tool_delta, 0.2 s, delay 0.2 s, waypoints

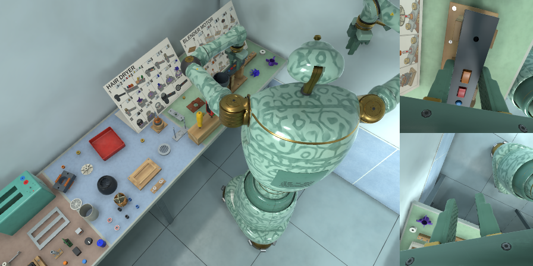R 614 867 910, 0 100 0, -2 0 -100, 25. L 145 1094 1048, 0 100 0, 75 0 -66, 33. Base. Camera 2029, -3 86 50, 100 4 0

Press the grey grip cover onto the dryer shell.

R500499500500500500500 L499500515500499499490 B500500500
